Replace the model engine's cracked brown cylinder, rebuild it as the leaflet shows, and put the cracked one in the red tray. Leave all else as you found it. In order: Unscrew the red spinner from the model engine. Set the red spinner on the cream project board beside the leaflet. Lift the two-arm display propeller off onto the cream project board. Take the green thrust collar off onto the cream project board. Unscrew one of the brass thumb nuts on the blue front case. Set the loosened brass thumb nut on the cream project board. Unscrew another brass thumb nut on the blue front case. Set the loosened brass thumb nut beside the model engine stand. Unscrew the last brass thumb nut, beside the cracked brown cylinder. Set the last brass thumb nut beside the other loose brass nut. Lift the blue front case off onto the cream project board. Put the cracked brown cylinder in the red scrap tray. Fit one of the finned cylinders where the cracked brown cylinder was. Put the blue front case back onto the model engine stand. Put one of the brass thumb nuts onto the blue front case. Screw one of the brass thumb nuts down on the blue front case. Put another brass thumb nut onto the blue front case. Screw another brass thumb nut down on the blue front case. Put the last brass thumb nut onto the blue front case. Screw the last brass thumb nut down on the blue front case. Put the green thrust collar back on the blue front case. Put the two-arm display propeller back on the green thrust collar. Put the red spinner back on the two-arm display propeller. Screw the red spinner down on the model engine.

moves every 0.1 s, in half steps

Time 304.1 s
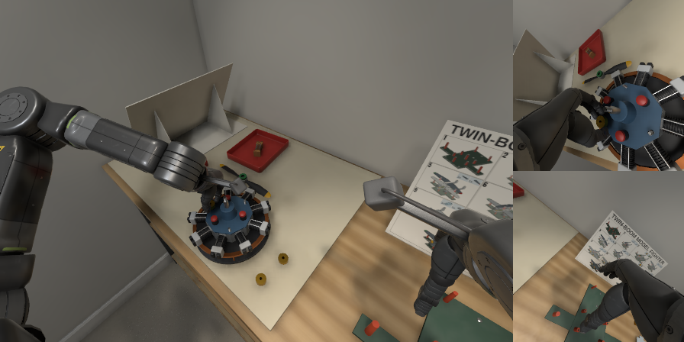C543 R551582286500600500566500575096t515488623i521606624m504606625r487607622l472604602e553572201 L458615346479597492489489401025t515473624i524433626m506434625r490460561l479461555e390548345

L495496503500376503500t500496500i500504500m501502501r500500505l500500504e577490487
L493498502500376500500t500494500i500505500m501504501
L493498502500380500500i500506500m501504500e548504494
L492498501500400500500t500501500i500506500
L494498501500426500500t500496499i500502500m500503499e523488487
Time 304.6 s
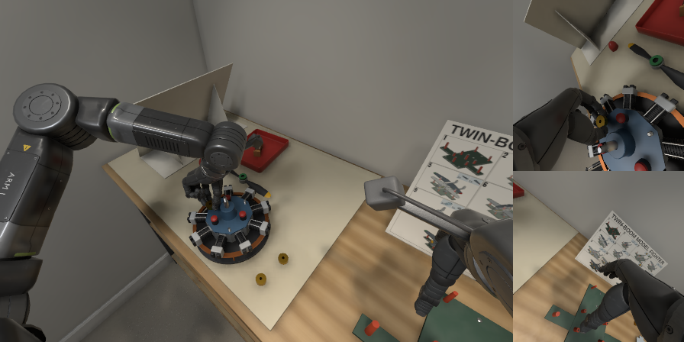C543 R551581285500600500566500575096t515488623i521606624m504606625r487607622l472604602e553572201 L458615347494597478575489434019t515471625i524437626m507436626r490460566l479461559e404547343

L496498499500460500500t501490497i499503498m499506497r500499498l500500499
Lt502485496i499504498m499507498r500500497l501500497
Lt502488497i499503499m499506498
Li499504499r500500497l501499497
Lr500500497
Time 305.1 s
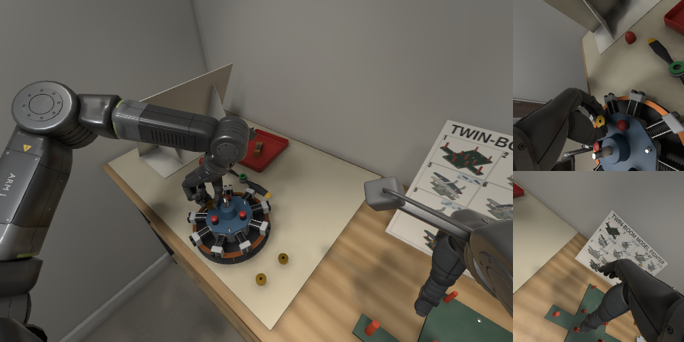C543 R551581285500600500566500575096t515488623i521606624m504606625r487607622l472604602e553572201 L458615347500597477589490455017t516469624i524438626m506436626r490460563l479461556e405546342

L497498498500500500500i499505498r500500497l500500498
L498498499500504500500m500507497r500500497l500500498
L498498499500524500500t500488496l500500498
L500498497500550500500t500487496i499506498r500499497l500499498e495492496
L502498497500584500500l500499498
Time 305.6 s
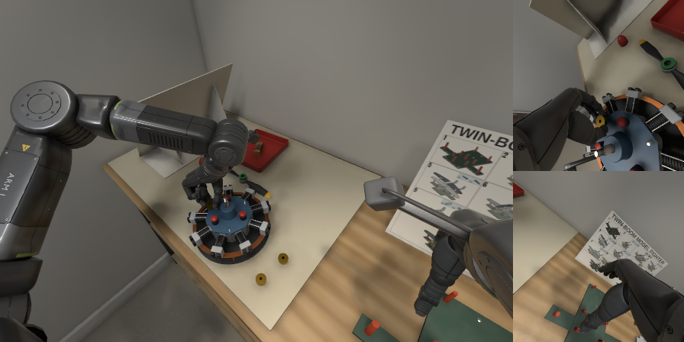C543 R551581286500600500566500575096t515488623i521606624m504606625r487607622l472604602e553572201 L458615347496597477580490441017t516469624i524438625m506437625r491460559l479460553e405545341

L502498497500610500500
L501498496500620500500t499486496m500507497r499499499l500499499e449494506
L501498496501624498500r499499499l500499499
L499498494501624498500
L499498494500622500500t499490497i499505499m500505498r500499499e414522516
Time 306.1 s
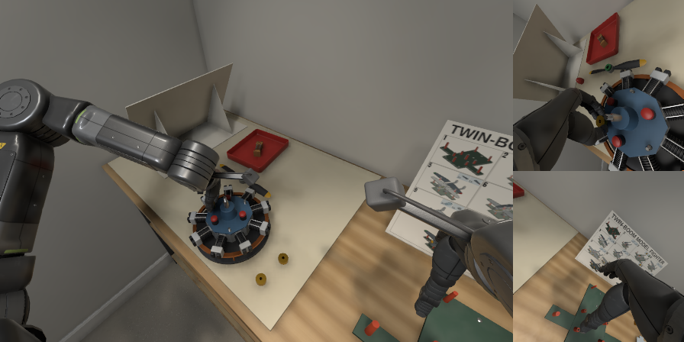C543 R551581285500600500566500575096t515488623i521606624m504606625r487607622l472604602e553572201 L458615346478597492491490401016t516469624i524438625m506437625r490458557l478458551e391545343

L498498496500598500500t500497499i500502499m500502499r501500500
L497496498500570500500t500501500i500499500m500499500r500500501
L498498499498516499500t500501500i500498500l500500501
L499498502498464499500t499501500i500498500m500498500e529488495
L500500503500418500500t499502500i500497500m500497500
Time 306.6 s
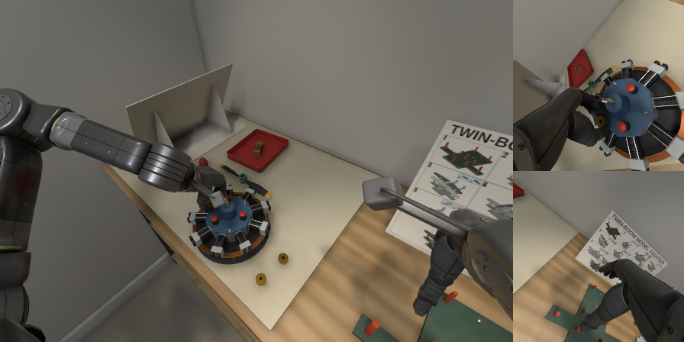C543 R551581286500600500566500575096t515488623i521606624m504606625r487607622l472604602e553572201 L458615346477597501454490412021t517471624i524436625m506435625r490458557l478458552e382548345

L499498504500390500500t500503500i500497500m500496500e585470483
L498498503500378500500t500503500
L495496503500376500500t499496500i500502500m500503500r500502509l501503508
L493498502500376500500t499494500i500504500m500505500e566502491
L493498502499380502500m500505500
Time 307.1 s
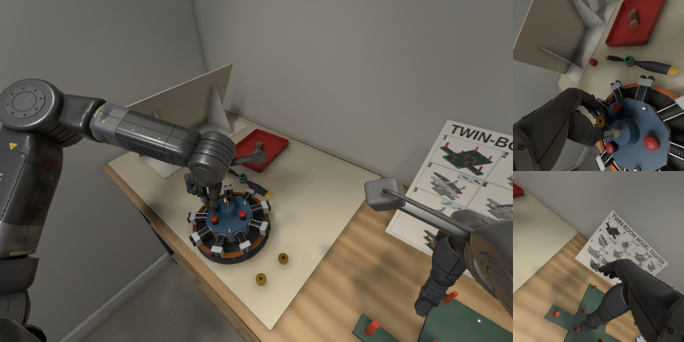C543 R552582286500600500566500575096t515488623i521606624m504606625r487607622l472604602e553572201 L458615346488597480551489415021t515471625i524435625m506435625r490460564l479461558e401545342

L494498501502400501500t499500500m500505500
L494498501502432501500t501498499i499500500m500501499
L496498499500486500500t501492498i499502499m500503498r500499499l500500499
L498498499498536499500t502486496i499505498m500506497r500500497l501500497e497494498
L501498498500582500500
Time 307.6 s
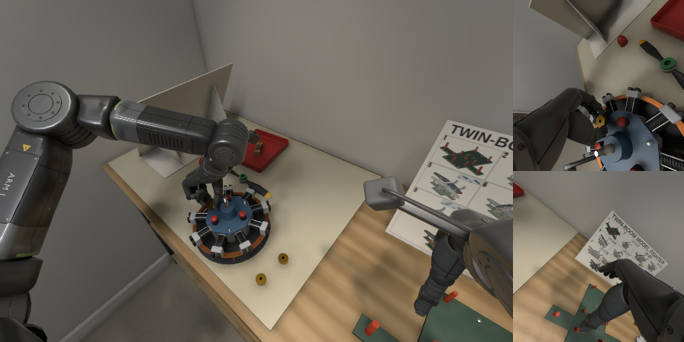C543 R551581286500600500566500575096t515488623i521606624m504606625r487607622l472604602e553572201 L458615347496597477580490441018t515470624i523437625m506437625r490460565l479461559e405545342

L502498497500608500500t500490497i500504499m500505498r500500497l501500497
L502498497500622500500t500489497r500500497l501500497e448496508
L501498496501624498500t500488497i499505499m500506498r500500497
L501498496501624498500t500487496r500500497l500500498e422508512
L499498494500620500500t500489497i499504499m500505498
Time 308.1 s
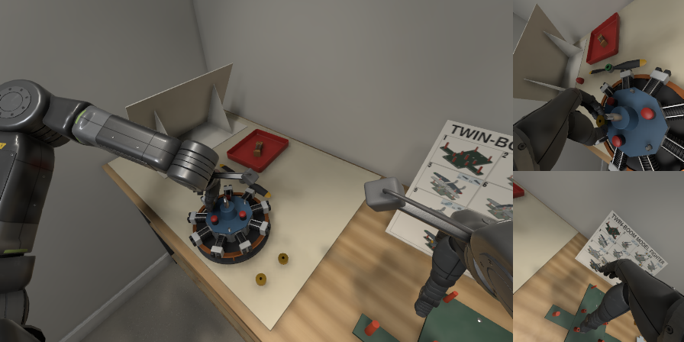C543 R551581285500600500566500575096t515488623i521606624m504606625r487607622l472604602e553572201 L458615346478597492491490401017t516469624i523437625m507437625r490460560l479461554e391545343

L498498496500600500500t500496499i500501499m500502499r500500501l500500501
L500498497500570500500t500501500i500499500m500499500
L498498499500516500500t500501500i500498500m500498500e484502500
L499498502500466500500t500501500i500498500m500497500
L499498504500418500500t499502500i500497500m500497500
